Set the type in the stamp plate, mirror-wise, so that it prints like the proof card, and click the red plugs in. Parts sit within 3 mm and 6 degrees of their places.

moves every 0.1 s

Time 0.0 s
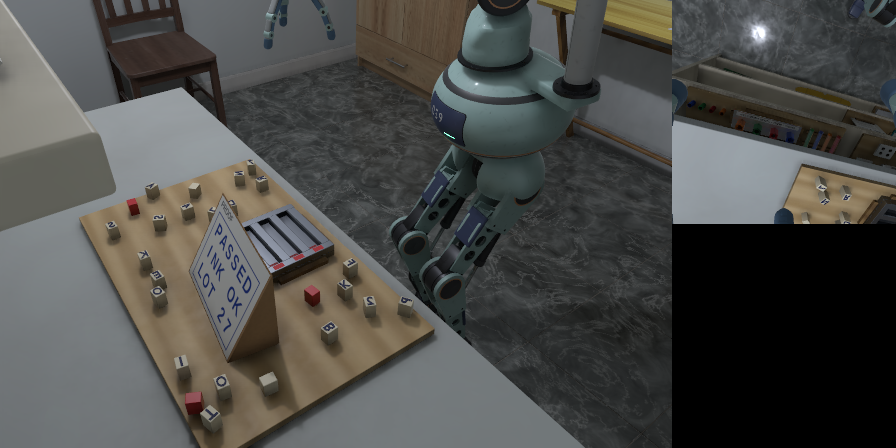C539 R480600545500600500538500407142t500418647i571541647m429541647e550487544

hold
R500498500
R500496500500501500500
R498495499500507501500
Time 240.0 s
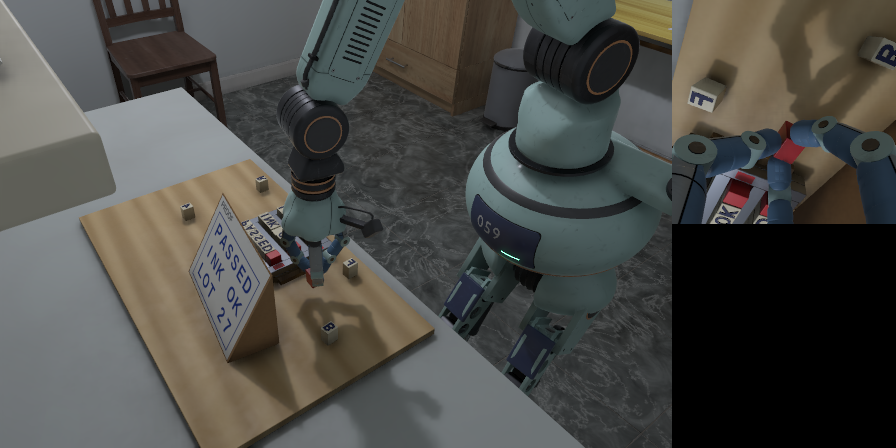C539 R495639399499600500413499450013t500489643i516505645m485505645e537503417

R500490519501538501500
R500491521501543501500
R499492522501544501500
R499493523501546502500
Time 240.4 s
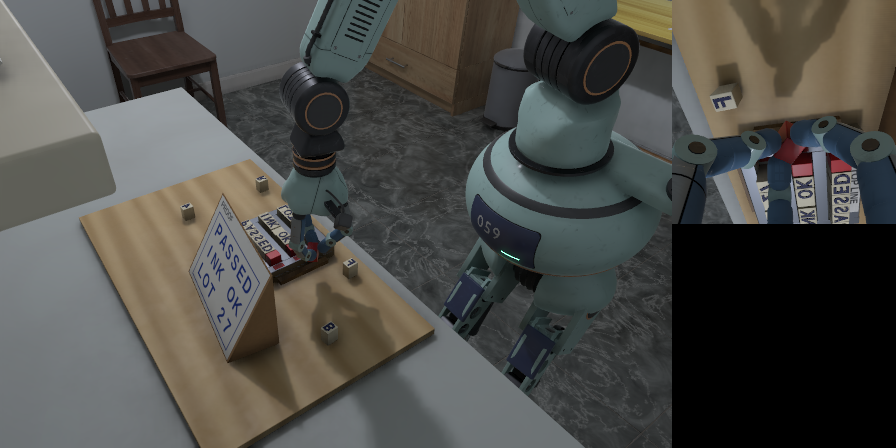C539 R495635409498600503401498513013t500489643i516505645m485505645e540500422

R499494521500544502500
R499495520500543502500
R499498519500538502500
R500501516500532502500
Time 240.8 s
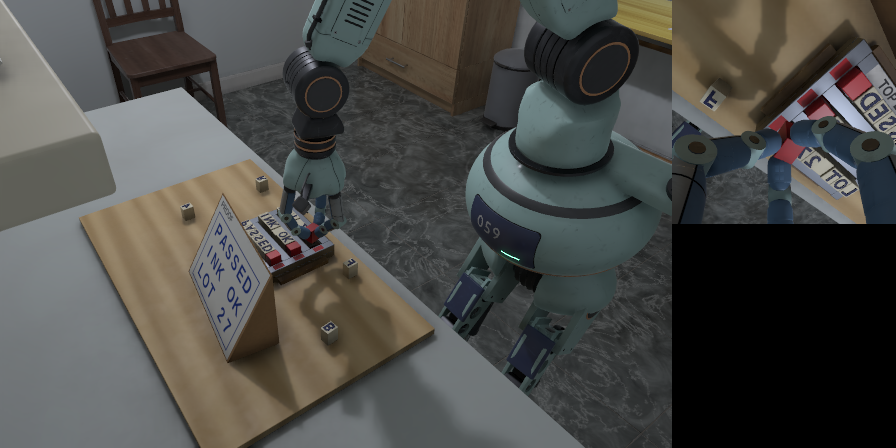C539 R494634417497600504426495568013t500489643i516505645m485505645e541498426

R500506512501524502500
R500511508501517501500
R500511504500509500500
R500509501
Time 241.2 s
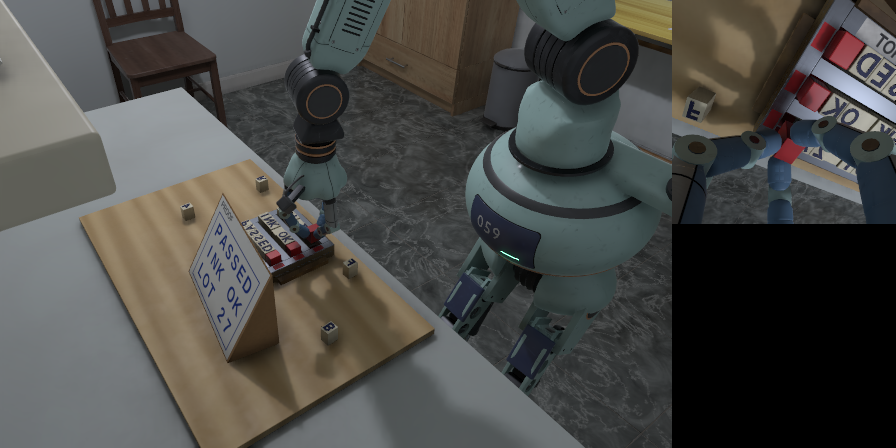C539 R494638420497600505443494582013t500489643i516505645m485505645e538499426

hold
hold
R500500500
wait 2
R500501500
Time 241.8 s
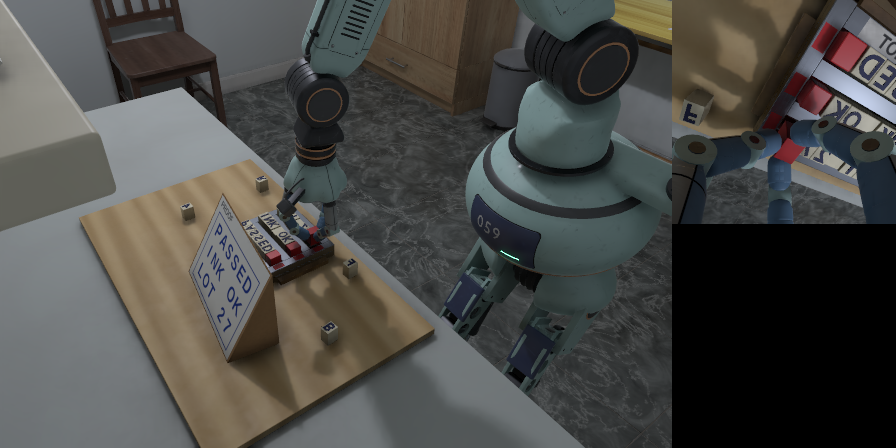C539 R494639420497600505443494582013t500489643i516505645m485505645e537500426

R499502500499500500500
R498502501
R499501502
R500502501
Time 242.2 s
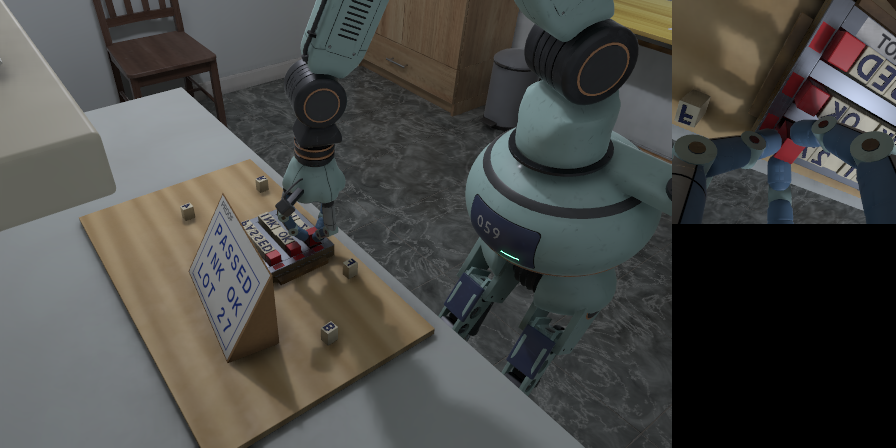C539 R494639421497600504443495582013t500489643i516505645m485505645e537501426

R500503500
R500504499
R500505499
R500506499
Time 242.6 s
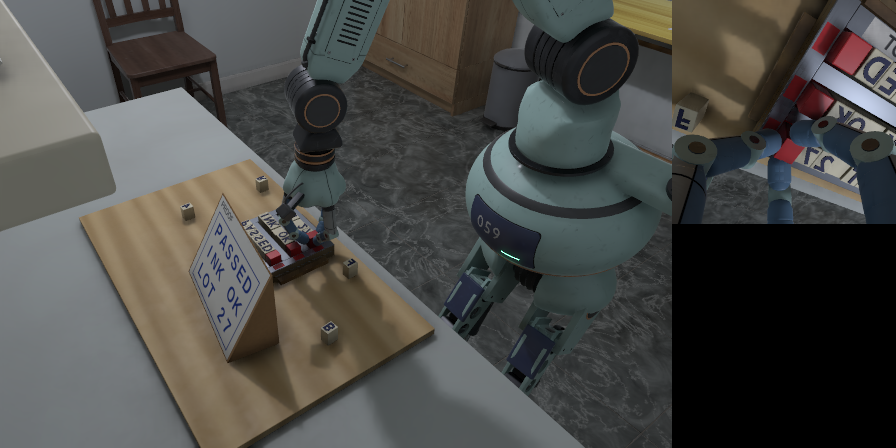C539 R494641421497600504443495582013t500489643i516505645m485505645e535502426

R500505500
R500503500
Ri490499496
hold
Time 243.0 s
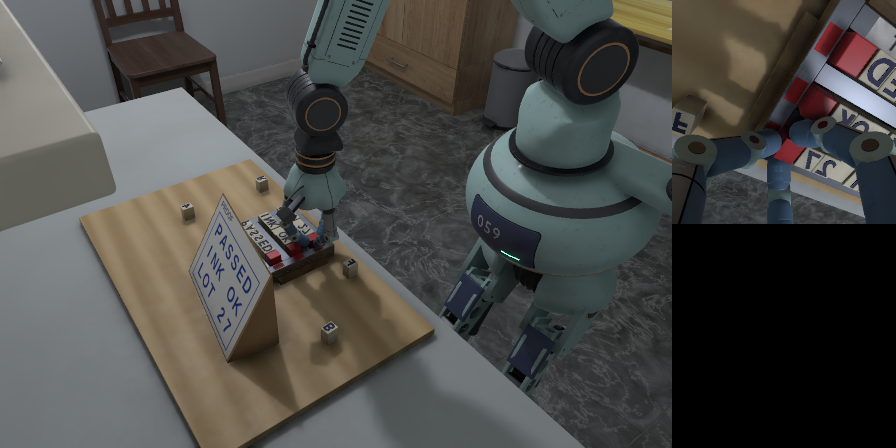C539 R494642421497600504443495582013t500489643i515505644m484504645e535502426

hold
Ri495499498m506499498
Ri500499500m501500500
Rt500498500i502501500m498501500
Rt500495500i504502500m497502500
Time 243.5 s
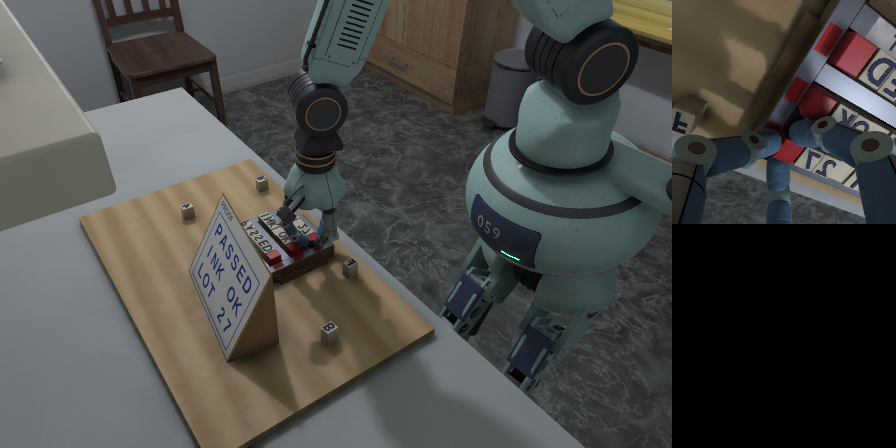C539 R494642421497600504443495582014t500489643i516505644m483504645e535502426

Rt500491501i506505501m496505500
Rt500490503i508508502m495507501
Rt500492503i509509503m497506501
Rt500494502i510509503
